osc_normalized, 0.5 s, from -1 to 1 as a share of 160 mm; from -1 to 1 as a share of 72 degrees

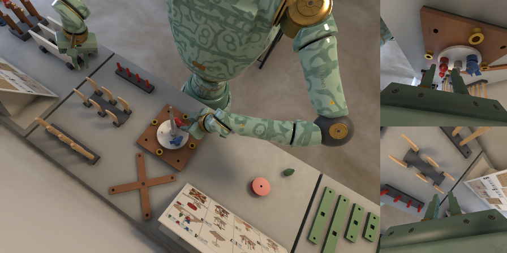R 419 -333 228, 23 -16 -96, 76 -58 28, 22. L 353 77 95, 0 -60 -80, 100 -1 1, 38. Base. Camera 642 237 832, -36 -18 -92, -54 84 5

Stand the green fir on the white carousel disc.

[0.000, 0.000, 0.000, 0.000, 0.000, 0.000, 0.60, -0.066, 0.718, 0.170, 0.036, -0.024, -0.218, 0.02, 0.000, 0.000, 0.000]
